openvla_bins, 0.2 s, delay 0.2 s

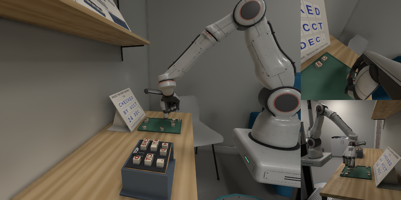R 104 115 945, 4 96 29, 25 -29 92, 4, tips 24 48 154, 26 84 157, 9 62 97, -14 58 86, -30 57 78. Base. Camera 379, -3 -97 -24

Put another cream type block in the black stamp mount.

123 120 87 127 89 117 0 128 128 128 128 128 128 128 128 128 128 128 128 128 128 128 128 128 128
